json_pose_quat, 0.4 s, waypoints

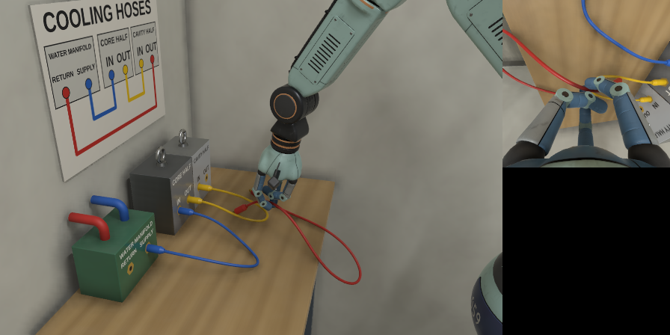R 447 -239 91, 16 -12 -98, 79 -58 20, 10, tips 0 23 113, 7 2 145, -8 2 145. Base. Camera 401 604 565, 10 -90 -41, -99 -11 0
{"arm": {"position": [0.447, -0.239, 0.091], "rotation": [0.092, 0.887, 0.450, 0.044], "gripper": 0.010, "thumb": [0.000, 0.023, 0.113], "index": [0.007, 0.002, 0.145], "middle": [-0.008, 0.002, 0.145]}, "base": [0.000, 0.000, 0.000]}

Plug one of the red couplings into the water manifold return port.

{"arm": {"position": [0.446, -0.238, 0.111], "rotation": [0.090, 0.884, 0.456, 0.040], "gripper": 0.000, "thumb": [0.000, 0.023, 0.114], "index": [0.001, 0.001, 0.142], "middle": [-0.002, 0.002, 0.143]}}
